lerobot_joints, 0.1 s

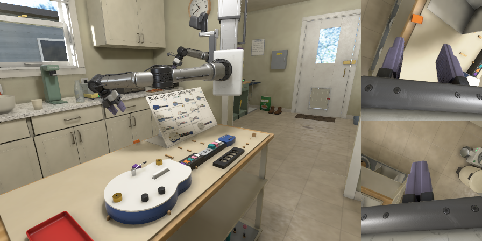R joints 135 72 -116 121 88 -76 -138, 479 -361 398, 52 2 -85, 10 -99 4, 0. L joints 87 49 -91 48 113 -107 87, 571 470 210, -35 -37 -86, -94 15 32, 50. Torso joints 398. Base. Camera 8 1418 436, 22 -94 -27, -98 -22 -3
{"right_j1.pos": 135.1, "right_j2.pos": 71.8, "right_j3.pos": -115.7, "right_j4.pos": 121.0, "right_j5.pos": 87.8, "right_j6.pos": -76.2, "right_j7.pos": -137.7, "right_grip.pos": 0, "left_j1.pos": 86.9, "left_j2.pos": 49.3, "left_j3.pos": -91.1, "left_j4.pos": 48.5, "left_j5.pos": 113.3, "left_j6.pos": -107.4, "left_j7.pos": 87.2, "left_grip.pos": 54, "t1.pos": 397.9, "forward.pos": 0.0, "left.pos": 0.0, "turn_left.pos": 0.0}

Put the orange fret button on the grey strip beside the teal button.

{"right_j1.pos": 135.1, "right_j2.pos": 71.7, "right_j3.pos": -115.7, "right_j4.pos": 121.1, "right_j5.pos": 87.8, "right_j6.pos": -76.2, "right_j7.pos": -137.5, "right_grip.pos": 0, "left_j1.pos": 86.9, "left_j2.pos": 49.4, "left_j3.pos": -91.1, "left_j4.pos": 48.5, "left_j5.pos": 113.3, "left_j6.pos": -107.4, "left_j7.pos": 87.1, "left_grip.pos": 54, "t1.pos": 397.9, "forward.pos": 1.2, "left.pos": 0.0, "turn_left.pos": -1.8}
